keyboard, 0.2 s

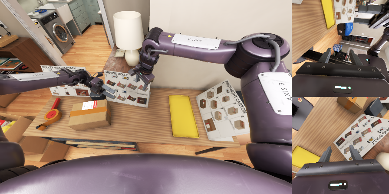R -31 445 417, -24 97 11, -64 -24 73, 60. L -203 468 356, 86 35 -37, 32 -94 -14, 60. Base. Head 0 54. Camera 821, 0 81 58, 100 0 0

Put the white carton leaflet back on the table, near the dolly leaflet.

B 14 -52 2.3
